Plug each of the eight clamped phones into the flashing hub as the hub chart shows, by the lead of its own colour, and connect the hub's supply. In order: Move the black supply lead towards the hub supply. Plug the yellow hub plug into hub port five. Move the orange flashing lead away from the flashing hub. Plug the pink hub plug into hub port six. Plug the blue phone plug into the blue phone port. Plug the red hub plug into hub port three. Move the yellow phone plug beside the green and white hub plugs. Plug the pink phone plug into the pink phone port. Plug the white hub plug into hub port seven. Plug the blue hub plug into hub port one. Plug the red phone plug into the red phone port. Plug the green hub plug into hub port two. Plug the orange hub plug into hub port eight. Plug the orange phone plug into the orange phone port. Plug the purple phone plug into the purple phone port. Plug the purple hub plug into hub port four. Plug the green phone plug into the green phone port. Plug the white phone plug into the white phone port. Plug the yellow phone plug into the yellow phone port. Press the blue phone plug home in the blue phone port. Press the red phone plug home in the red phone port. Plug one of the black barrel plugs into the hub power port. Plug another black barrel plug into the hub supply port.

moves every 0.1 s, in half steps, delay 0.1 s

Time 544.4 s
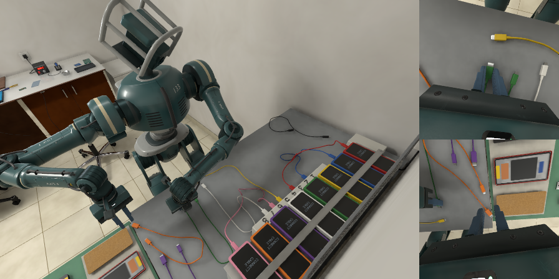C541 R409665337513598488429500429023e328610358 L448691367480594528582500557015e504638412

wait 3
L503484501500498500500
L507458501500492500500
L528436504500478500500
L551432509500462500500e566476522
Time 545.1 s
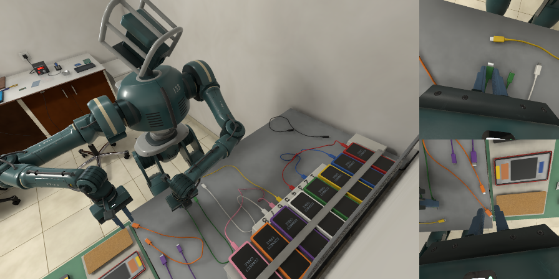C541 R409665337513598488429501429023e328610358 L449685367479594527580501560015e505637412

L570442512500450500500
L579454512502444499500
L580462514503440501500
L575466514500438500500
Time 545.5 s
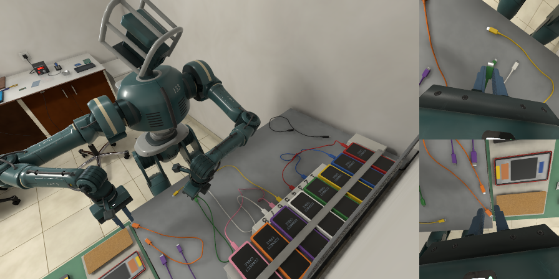C541 R409665337513598488429501429023e328610358 L464673370471594517551500586015e521633420

L573468513500436500500
L573468513500436500500
L570468512500434500500
L568468513500434500500
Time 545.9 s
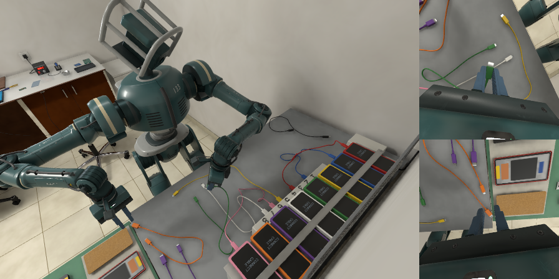C541 R409665337513598488429501429023e328610358 L482665373466594499499501600015e537633436

L568470513501434502500e542484558
L567470511501432502500
L566470512502432499500
L566470512502432499500
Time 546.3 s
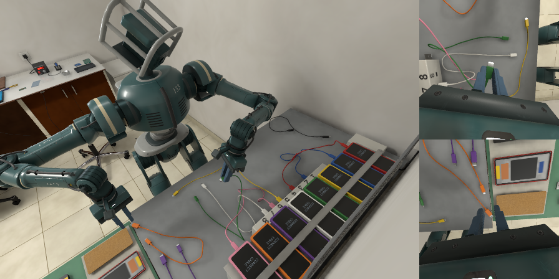C541 R409665337513598488429501429023e328610358 L495659375469594484457501590015e544630446

L568472513500432500500
L568474513500432500500
L568478513500432500500
L570484512500434500500
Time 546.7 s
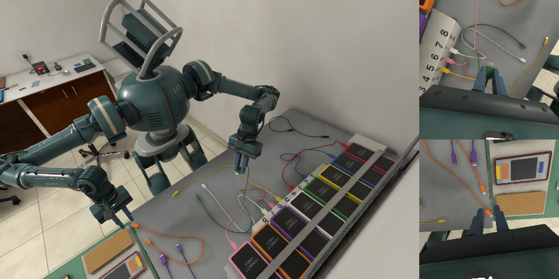C541 R409665337513598488429501429023e328610358 L509654378480594472418500558015e549628457

L575490514500434500500
L577494513500434500500
L578498515500434500500
L580500514502434499500
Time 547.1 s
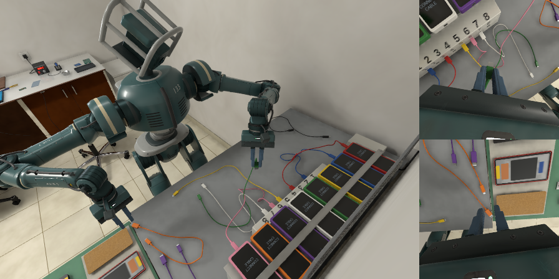C541 R409665337513598488429501429023e328610358 L525651380496594465401500512015e552626465

L582500515502436499500
L585498516500440500500
L590498519499442498500e505488522
L594502517499446498500e504488520
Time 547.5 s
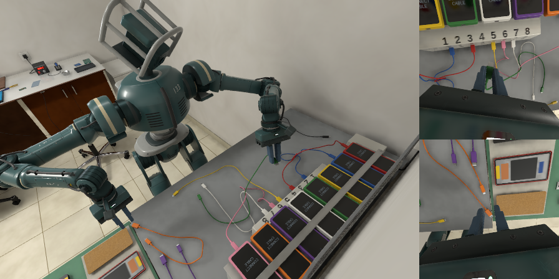C541 R409665337513598488429501429023e328610358 L543651384511594468406500466015e553625470

L596522516500456500500
L589548515500468500500
L560586509500482500500
L528614504501494497500
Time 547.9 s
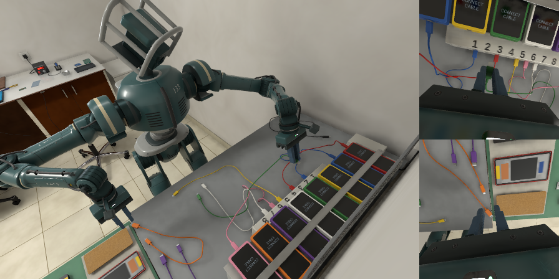C541 R409665337513598488429501429023e328610358 L563658387520594472421499439015e553624474

L508618499
L501602497
L501572497
L501542497
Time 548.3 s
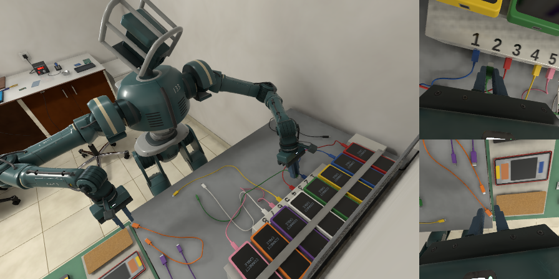C541 R409665337513598488429501429023e328610358 L565683386522594473421500438015e550634476

L499520498
L501508497
L501504497
hold
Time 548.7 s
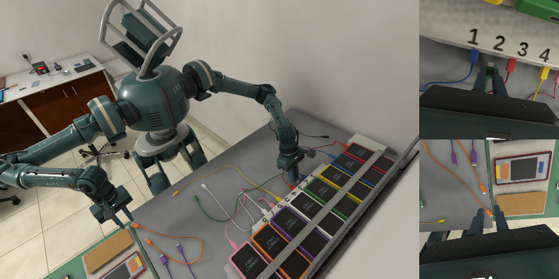C541 R409665337513598488429501429023e328610358 L565686386521594473421500439015e550635476

hold
hold
hold
hold
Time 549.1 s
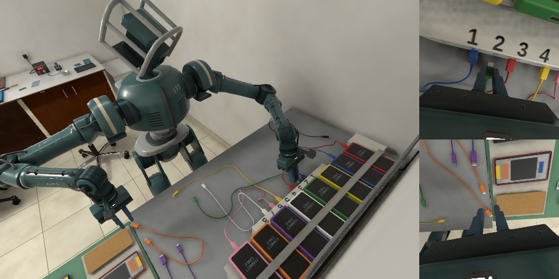C541 R409665337513598488429501429023e328610358 L565686386521594473421500439015e550635476

L502498495499502503500
L504496490
L504496488501502502500
L503498492
hold
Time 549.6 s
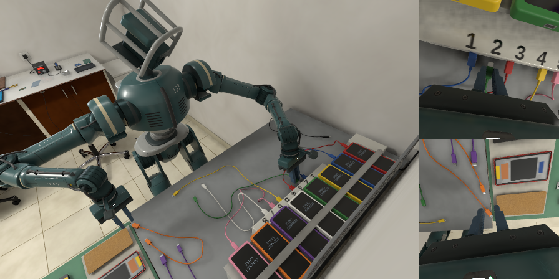C541 R409665337513598488429501429023e328610358 L566685384520594473420499440015e550635474

hold
hold
L501500497
L504500494e502494495
L505500491
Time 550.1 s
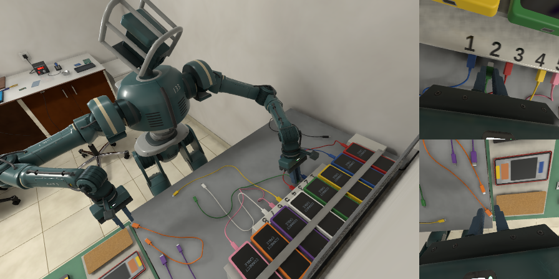C541 R409665337513598488429501429023e328610358 L566685383520594473420499440015e550635473

L507500491
L507500491
L507500491
L509502490
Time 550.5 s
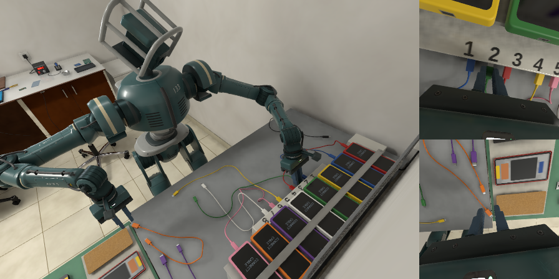C541 R409665337513598488429501429023e328610358 L567685382520594473420499440015e550634472

L508502488
L511502485
L510502483
L514502481
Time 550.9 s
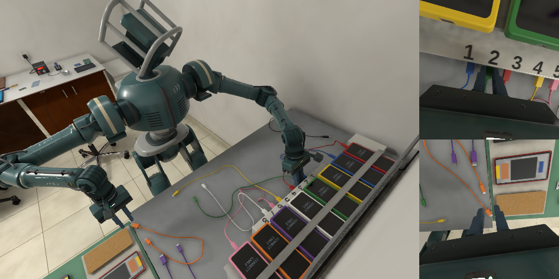C541 R409665337513598488429500429023e328610358 L568685381519595474420500440015e550634470

L512502482497500499500
hold
L507502486
L505502491
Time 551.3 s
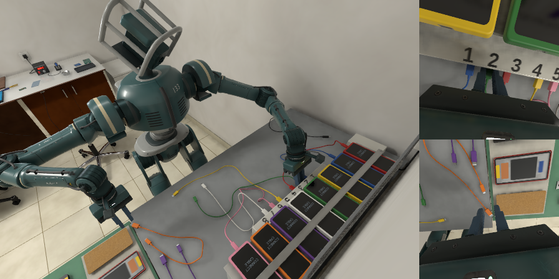C541 R409665337513598488429500429023e328610358 L569685380518595475420500439015e549634468

L502502495
L500502496
hold
hold
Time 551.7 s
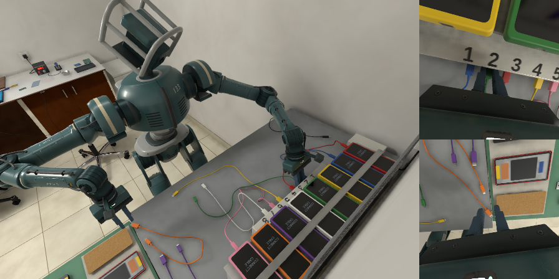C541 R409665337513598488429501429023e328610358 L569685380520594474420500439015e550635470

L500500500500500500500
hold
hold
hold
R500500500500500500505 L500500500500500500512
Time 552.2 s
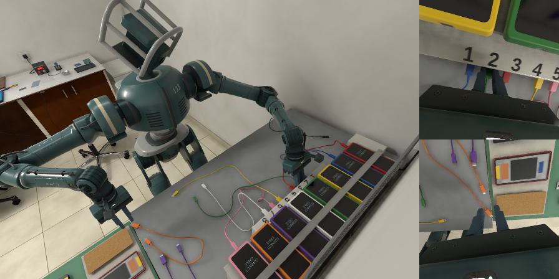C541 R409665337513598488429501429023e328610358 L569685380520594474420500439015e550635470

hold
hold
hold
R500504504500498500500 L500492500
R496516512500492500500 L497470503
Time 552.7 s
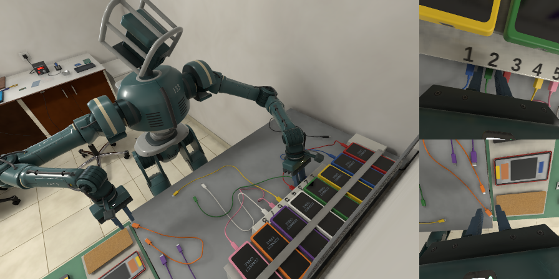C541 R409665337513598488429501429028e328610358 L569685380520594474420500439027e550635470

R494522518499478498500 L495438509
R495516515497450497500 L493402509500502500500
R498510510498426494500 L491380515500504500500
R499508507498416494500 L486376534500506500500
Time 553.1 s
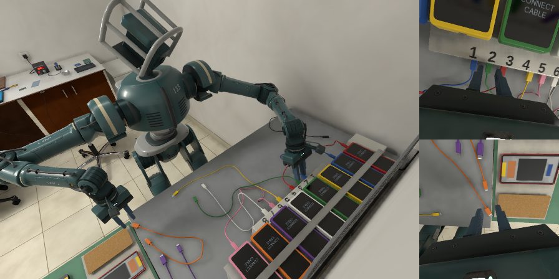C541 R408669340517598490451500413028e325607361 L567669382520594473420500440027e552628471

R500506504498412496500 L477402564500508500500
R500506504498410496500 L468456600500510500500e505472600
R500506504500410494500 L462504622500510500500e494478635
R500506504500410494500 L459534630498510501500
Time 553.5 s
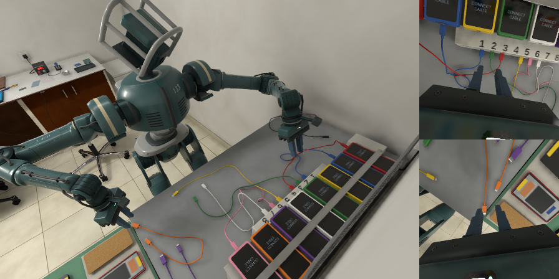C541 R408670341522597503514500401028e325606361 L562653399519594472416500445027e553621491

R499504503500410496500 L459544626498510501500
R499504503503410497500 L463546613500508500500
R499506503503410497500 L471538592
R500506504503410497500 L480526561
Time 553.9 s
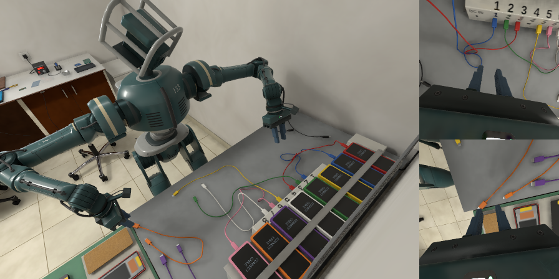C541 R408671342519597517566500425028e327610358 L555661421518594469413500450027e546615513

R500506504501410497500 L489516535
R499506503501410497500 L494508518
R499506503504410498500 L498504510
R499506503504410500500e540528470
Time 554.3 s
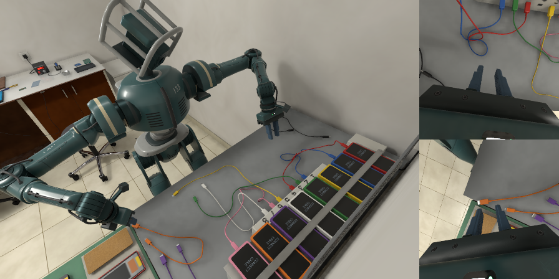C541 R407673343503596528600499491028e336621351 L552664431517594470413500450027e541608523

R499506503503412501500
R499506503503412501500
R498508505503410501500
R497508503503410501500
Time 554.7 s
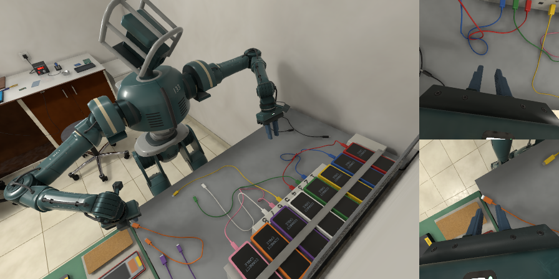C541 R407674343486595527588500547028e342624347 L552665431517594470413500450027e541609523

R498508505503416503500e527498482
R499512507502426504500e523488484
R499516507501442502500e511486489
R498522510502470499500e505490496
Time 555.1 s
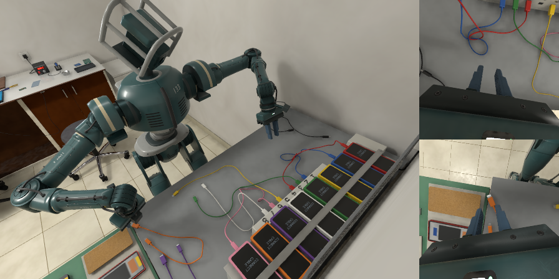C541 R407676344470594515544500590028e349625343 L552665431517594470413500450027e541608523

R497524508
R498518505500500500500
R499510503
hold
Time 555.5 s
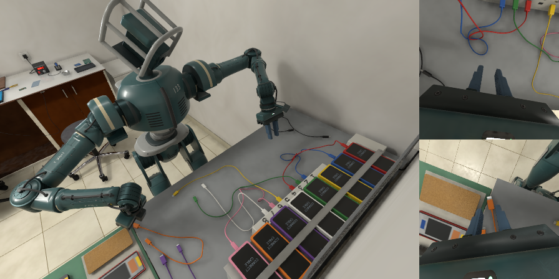C541 R406680346468594511532500595028e349625343 L552665431517594470413500450027e541608523

hold
R495520504500502500494
R490540508
R490538508500502500500
